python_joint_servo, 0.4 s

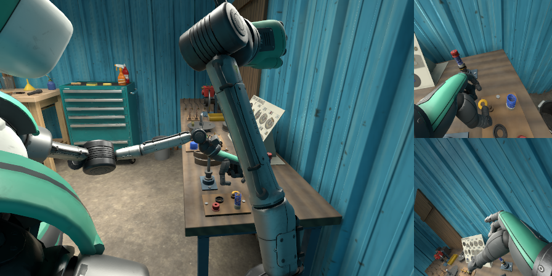R joints 67 26 -16 131 27 -85 102, 514 -95 497, 60 78 -17, 80 -57 21, 72, tips 15 -12 123, 15 106 124, 6 43 74, -10 40 66, -21 39 59. L joints 62 20 -44 72 59 -60 17, 652 26 52, -11 -38 -92, -94 35 -3, 25, tips 16 -20 106, 16 -76 110, 6 -44 70, -10 -40 62, -21 -39 57. Torso joints 208. Camera 124 -395 475, 63 69 -35, 74 -67 2
right.servo_j([1.164, 0.454, -0.274, 2.295, 0.468, -1.476, 1.782])
right.gripper.move(0.072)
right.move_thumb(0.015, -0.012, 0.123)
right.move_index(0.015, 0.106, 0.124)
right.move_middle(0.006, 0.043, 0.074)
right.move_ring(-0.010, 0.040, 0.066)
right.move_little(-0.021, 0.039, 0.059)
left.servo_j([1.080, 0.350, -0.764, 1.256, 1.024, -1.049, 0.291])
left.gripper.move(0.025)
left.move_thumb(0.016, -0.020, 0.106)
left.move_index(0.016, -0.076, 0.110)
left.move_middle(0.006, -0.044, 0.070)
left.move_ring(-0.010, -0.040, 0.062)
left.move_little(-0.021, -0.039, 0.057)
torso.move(0.208)

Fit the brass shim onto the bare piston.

right.move_middle(0.006, 0.043, 0.075)
left.servo_j([1.176, 0.276, -0.787, 1.034, 1.138, -1.112, -0.030])
left.move_thumb(0.016, -0.021, 0.106)
left.move_index(0.016, -0.076, 0.109)
left.move_middle(0.006, -0.044, 0.067)
left.move_ring(-0.010, -0.041, 0.059)
left.move_little(-0.021, -0.040, 0.055)
